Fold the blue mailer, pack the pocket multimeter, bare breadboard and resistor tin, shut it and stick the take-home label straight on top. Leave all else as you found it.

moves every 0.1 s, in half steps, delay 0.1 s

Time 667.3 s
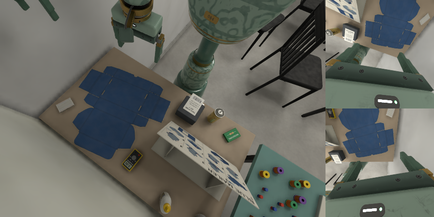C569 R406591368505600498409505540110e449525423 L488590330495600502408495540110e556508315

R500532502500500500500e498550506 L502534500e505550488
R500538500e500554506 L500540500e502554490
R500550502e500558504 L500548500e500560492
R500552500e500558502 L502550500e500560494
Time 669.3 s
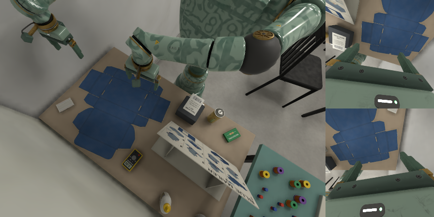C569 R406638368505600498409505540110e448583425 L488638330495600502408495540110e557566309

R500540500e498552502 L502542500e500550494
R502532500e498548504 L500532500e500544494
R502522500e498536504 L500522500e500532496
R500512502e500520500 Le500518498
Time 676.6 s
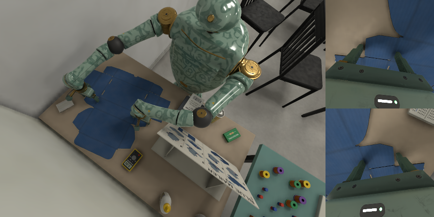C569 R399722351504600498408504539090e445661405 L481722314496600501409496540091e551648298

R514502497 L490502508
R514500495 L488500509502500502500
R510494496 L490494506
R510488500498502496500 L494486506502500504497
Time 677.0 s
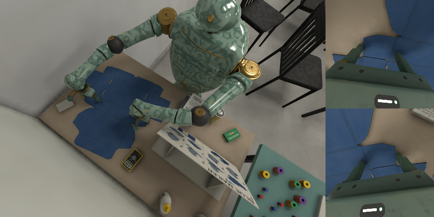C569 R400722351504600499408504539090e445662407 L480722314497600501408497540092e550648299

R525488519498510496500 L500486506502508504500
R542494540498516498500 L508492508502516502500
R550498554498518498500 L509496512502520502500
R552500552498518496500 L507496512502520502500
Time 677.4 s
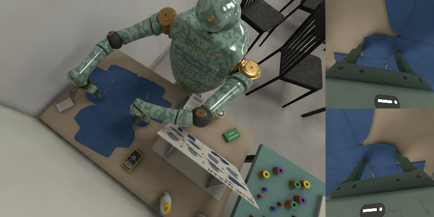C569 R406721358503600498413503549091e442663421 L482721315497600501413497548091e551647298

R542500538498514494500 L506496510502516502500
R531498521498508494500 L502496510502510502500
R522486507498504496500 L496486508
R518474497 L492472510
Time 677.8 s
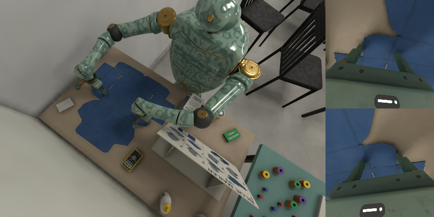C569 R411720365503600498417504555091e442663431 L483720315497600501417497555091e552647297

R516468491 L489466514
R519470489 L487466515
R521472487 L483468515
R519476489498500494494 L485474513504500504494
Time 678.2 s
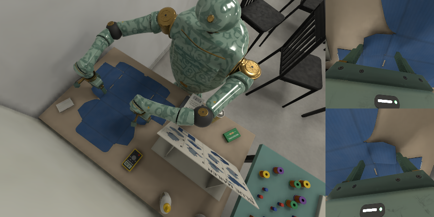C569 R412713364503600498417503555091e441660431 L481713317498600501417497555091e550643298

R498494502494500490500 L506492500506500508500
R479518513491498486494 L525514487509500514494
R477542515489498483500 L525540483511500517500
R490550508491500486500 L512552493511500517500
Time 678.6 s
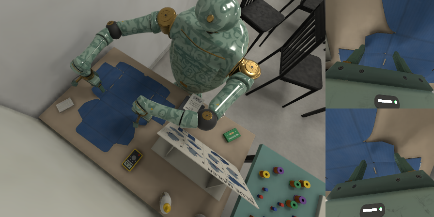C569 R410716366511599493417513554080e441661431 L485715315490599506417489555080e557645292

R506538498492500490500 L498538504509500512500
R514512493494500492492 L486510509506500508492
R519478489492500490500 L483476511508500510500
R527456481489500483492 L477454521511500517492
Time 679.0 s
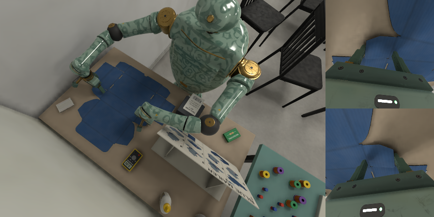C569 R410719366517598489419520554075e442663431 L484718315483598511418480554075e560649290

R533450477487498479500 L473446525515500521500
R539456472485498477491 L465452530515502523491
R535462474485500477500 L463460526515500521500
R537460476487500481493 L463462526513500519493
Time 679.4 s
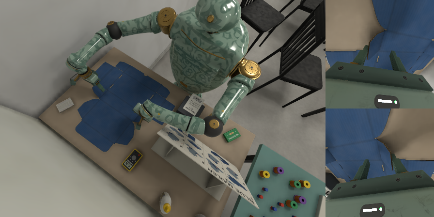C569 R416709361531593480422536552060e441660432 L478708319470594519422465552061e562648288

R545470474493500488500 L461470530509500512500e481496513
R549484470496500494495 L457484532504500506495
R547498470 L452498534
R545508472500500500492 L455508532500500502491
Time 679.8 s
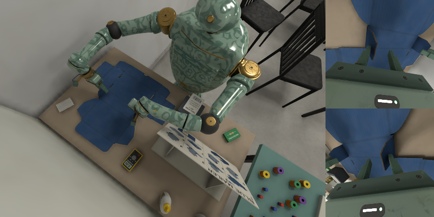C569 R426705355535591477425542550049e441660431 L468705326465591523424458550049e556648293

R537524478 L467522525
R525538485500500500480 L479536515500500500481
R514550491 L490550510500500500500
R508552494 L492554506
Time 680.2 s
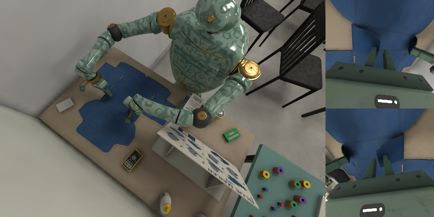C569 R431712351535591477425542551021e442664430 L463712329465591523424458550021e551653299

R506542498 L496542504
R502528500 L498526502
R502512500 L500512502
L500504500
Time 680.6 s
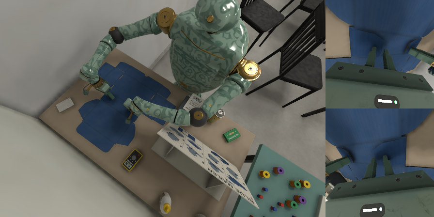C569 R432718351535591477425542550021e443667429 L462718330465591523425458550021e550656301

hold
hold
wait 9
R490470508 L510470492
R477438515 L523438485
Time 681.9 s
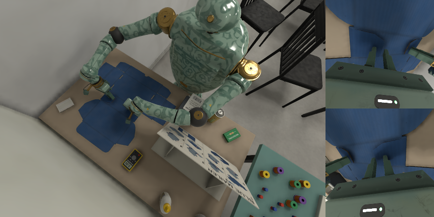C569 R432717351535591477425542551021e443666430 L463716329465591523424458550021e551656300

R469418521 L533420479
R471424527500498500518 L539422482500500500517
R482434539502498502500 L542432498498500496500e527444469
R502450552504500506516 L549448520496500492530
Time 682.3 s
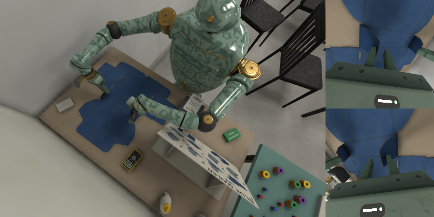C569 R426701357535591478424541550039e440658433 L470701326465591523424459550038e557645292

R523470573508500510500 L560468549493500488500
R538490590509500514509 L571488567491500484510
R538512600511500517500 L579510572491502482500
R532528601511500515510 L583526566493502480509
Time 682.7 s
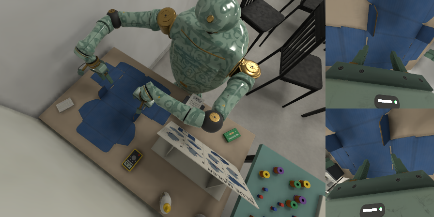C569 R431697372526595482421532552063e441654446 L482697337473595518421468552063e558638291

R528534601511500515500 L587532562493502480500
R526534601511500515509 L589534562493502480510
R525534603511500515500 L587534562493502480500
R526536601511500515508 L587534562495500480508
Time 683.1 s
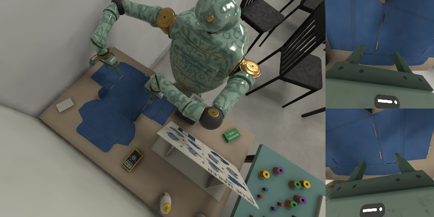C569 R437705396513599490418516555082e450645470 L502705352489599512418484555082e555633294

R524540595511498515500 L582538558495500482500
R520540583509498512500 L572542551495502484500
R514540551506500506500 L545542530496502490500
R505536520 L516536511
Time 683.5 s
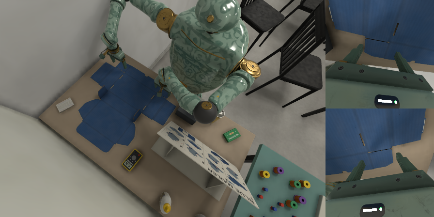C569 R441713412505600497417506555090e456637480 L515712362499600509417494555090e551632298

R500522502 L502522500
hold
hold
hold
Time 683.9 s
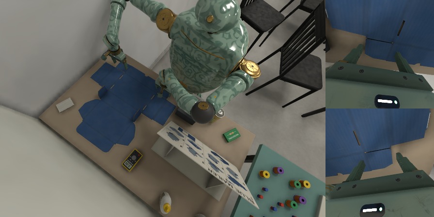C569 R441717413505600497417506555090e457637480 L516716362500600509417495555090e549635299

R502512500 L502510500500500498500
R504522498 L504520498
R506528498 L504524498
R506524498500502502500 L502522500502500500500e504526494
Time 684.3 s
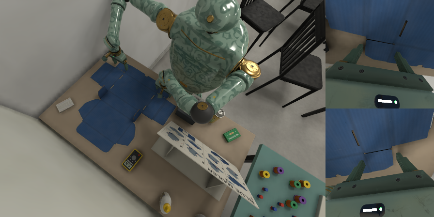C569 R441721413505600497417506555090e456638479 L517720362501600509417496555090e549638299

R510516494 L496516506
R516504491 L488504509
R516500491 L488496509
R508492494 L494488504
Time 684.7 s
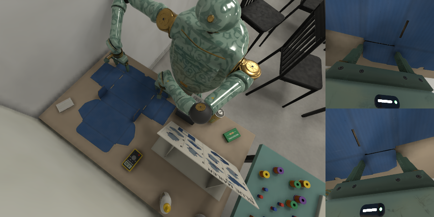C569 R443722412503600498417503556091e455639479 L515722363502600509417496556091e548640300

R510480494 L494476504
R512468493 L492468506
R514466491 L490466508
R517468489 L486466509
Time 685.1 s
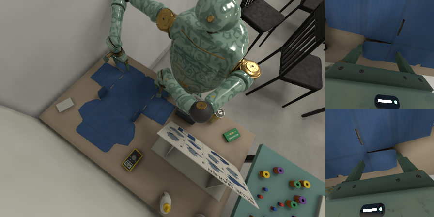C569 R443717412502600498417503556091e456637479 L515716363502600509417497555091e548636301

R521470487 L483468511
R519474489498498496494 L485472511502500504493
R498492502494498490500 L504490498506500508500
R479514513491500486493 L523512485511500513493
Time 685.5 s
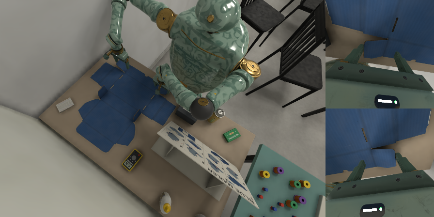C569 R445712411504600498417505556085e457636480 L514711364500600510417495555085e548632301

R475538515489500483500 L525538483515500513500
R488550507489500485500 L514550491515500513500
R504538498492500490500 L498538504512502509500
R514512491494500494492 L485510511508502506492e508532494
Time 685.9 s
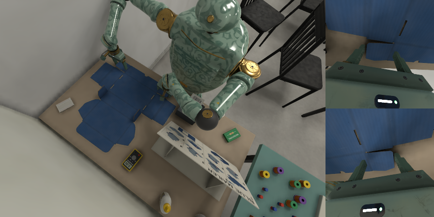C569 R442720412515599491418517555080e456637480 L517720362493598520418483555080e555642293

R521478489492500490500 L481478513512500509500e512512491
R529458483487500481492 L477454515517500515491e521498481
R535450478485500477500 L471446519521502517500e521500481
R541456474485500475490 L463450524521502517491e517510487
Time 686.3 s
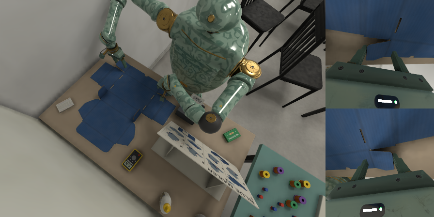C569 R444712411522596485420527554067e458634482 L514712364487595528420473553067e559642290

R541462472485500477500e506502506 L461458526521502517500
R541462474487500481493 L463460526519502517493
R545472472491500488500 L461472528512502511500
R545484470496500494496 L455484532504500504495
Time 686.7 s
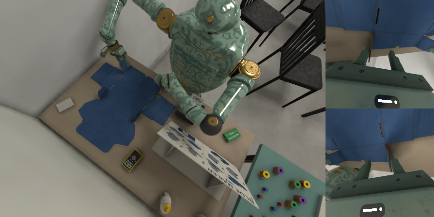C569 R453705405534591477424541551053e459634483 L506704369478589539424459550054e559645290

R545498468 L452498534502500502500
R545510470500500498491 L455508532502500502492
R537524476 L467524525
R525538485498498500480 L479538515500500500480
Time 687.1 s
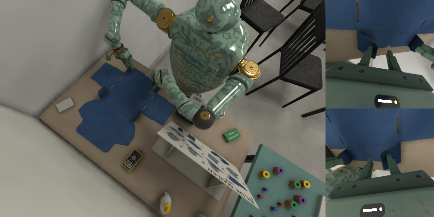C569 R462707399535591477425542551040e456637480 L496706375478589540424458550041e552647297

R514548493 L488548509
R510552494 L492552506
R504542496 L496542504500500502500
R502526498 L498526502
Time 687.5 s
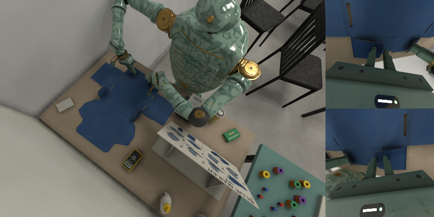C569 R464717398535591477425542550020e455641478 L494716377478589540424459550021e550653299

R502510500 L500512502
R502506500
hold
hold
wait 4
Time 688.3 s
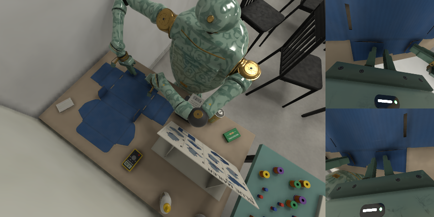C569 R464718397535591477424542550020e454642477 L494718377477589540425458550021e550655300

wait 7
R492472508 L512468493
R479438515500500500503 L523434483
R469420521 L533418477
R465422520502500500520 L535424474500500498520
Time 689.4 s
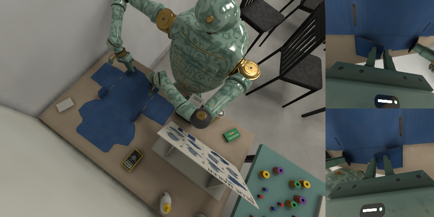C569 R460708400534591477424542550023e457637480 L498707374477589540424458550021e553647295

R456432502504500504500 L518434461496500496500
R449448480506500508519 L498448444490500492531
R433474469509500514500 L497474426484498489500
R417500474513500519517 L506500412479496487517
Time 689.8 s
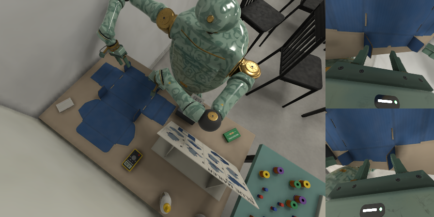C569 R449698398529594481422535552061e454639477 L500697363481592534422465552060e558636291

R406518490513500521500 L526520407477498487500
R398528505513500521517 L544530408475498487517
R395534515513500521500 L554536408475498487500
R395536517513500521513e485520471 L554538410475498487513
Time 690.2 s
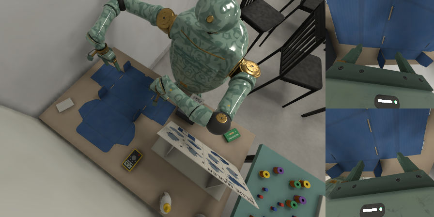C569 R431702397518598489419521554095e450645471 L506701346489597520419479555094e562633288

R403542518513500521500e485518469 L550544416476498489500e533502479
R417546514511500519500 L543548430478498491500e525512483
R450548508507500512500 L528548457486498493500
R482540503 L511538484
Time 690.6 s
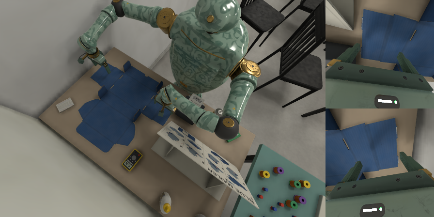C569 R412712400505600497417506555108e446651463 L517712329496600504417495555107e570634283

R498522504 L502522500
hold
hold
R500500500
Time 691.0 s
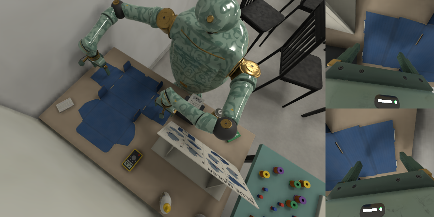C569 R411715400504600498417505555108e446652463 L517715329496600503417495555107e570636283

R500502500 L500500500
R500514500 L502512502
R500526500 L502526502500500502500
R502532500 L500534502
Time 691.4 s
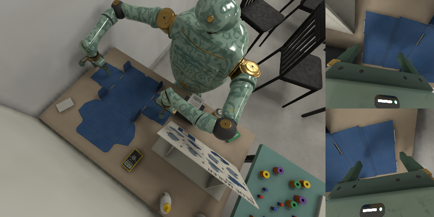C569 R411718400504600498417505556108e446653463 L517718329496600503417495556107e569638283

R502530500 L500532502
R508518496 L494520506
R514506493 L488506509
R512496493498500500500 L488494509
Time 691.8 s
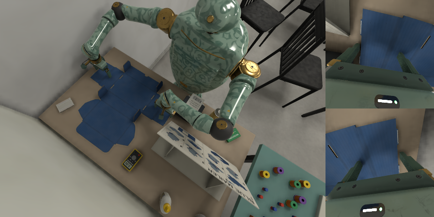C569 R412722400504600498417504556108e446654462 L516722329496600503417495555108e568640283

R508484494 L492484506
R510470492 L494470506
R514462491 L492460510
R519460487 L485458511
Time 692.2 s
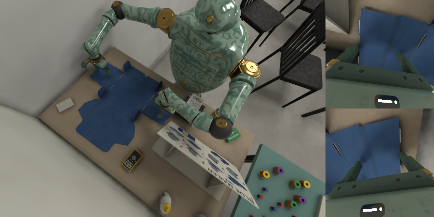C569 R413718399503600498417503556109e447653463 L515718330497600502417496555109e567638284

R523462485 L479460515
R527466481 L475464517
R525474483496500496497 L477470515502500504497
R498496500496500494500 L502492498504500506500
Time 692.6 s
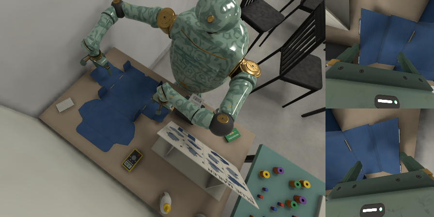C569 R416709397502600498417502556108e446650463 L512709332498600502417497555108e564631287

R471522517494498492496 L529518481504500508496
R471550519494498492500 L531550477504500508500
R485566511 L519568489504500506500
R502550500500500500500 L500550502500500500500
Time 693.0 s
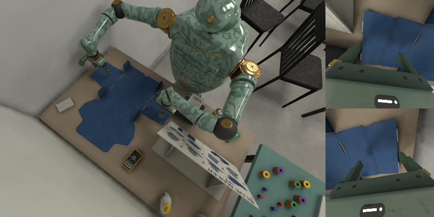C569 R412719400506600496417508555104e447653463 L517718329493600504417492555104e570638282

R512514493502500504492 L488514509498500496492
R514482493 L487482511
R521466487498500500488 L485462513500500502488
R521460485494500492500 L483456515506500508500
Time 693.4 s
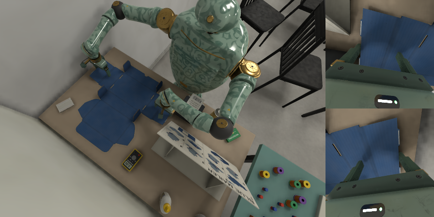C569 R412716400502600498417502556090e447652463 L516717329497600502417497555090e567636284

R527466479489498483490 L477458519509500514490
R529470479487498481500 L475462521513500517500
R531478477487498481469 L471472523513500519469
R525500483491498486500 L473496519509500514500
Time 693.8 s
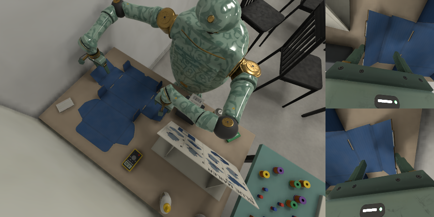C569 R417709397511599492418513555053e447651464 L512709332489599507418486555053e569633283

R517520489496500492485 L483520513506500506484e498532500
R508538494502500502500 L492538508500500498500
R502546498506500510480 L498544502494500492481
R500544502511500517500 L504542498487500483500
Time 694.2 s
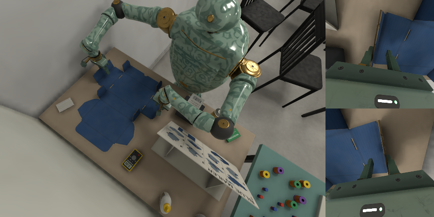C569 R418714396511599492418513555023e447652463 L510714334489599508418486555023e568638284

R500536502513500521482 L504532498485500479481
R496524502509500512500 L506530496491500486500
R502518498502498502500 L500518500498500496500
hold
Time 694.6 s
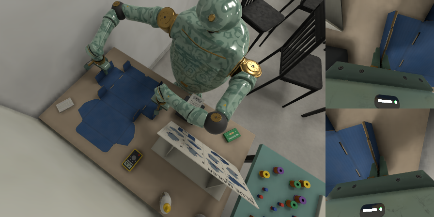C569 R417718397499600500417499556003e446653462 L511718333500600500417500555003e561637289

R502514498500500498500 L500514500
R504496496504500504500 L498498502496500494500
R506476494508500510500 L494476504493500488500
R512458491509498512500 L490458508491500486500
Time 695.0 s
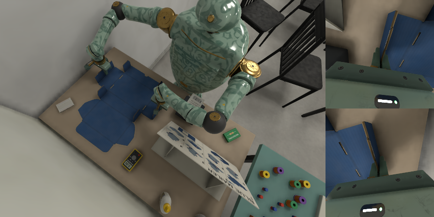C569 R417717396494600503418493556003e446653462 L511716333505600496417506555003e558635291

R523450487509498512500 L485450513491500488500
R529452483508498510500 L477452517493500488500
R533460477508500508500 L469458521493500488500
R537468474508500508500 L463464526492500490500
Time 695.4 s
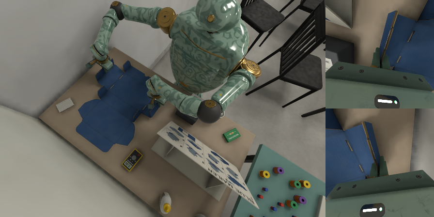C569 R420707395484598510419481555003e445652460 L508707335516598489418519554003e552628297

R539474472508498508500 L461472528494500492500
R529490479 L471486521
R517504487 L483500511504500504500
hold
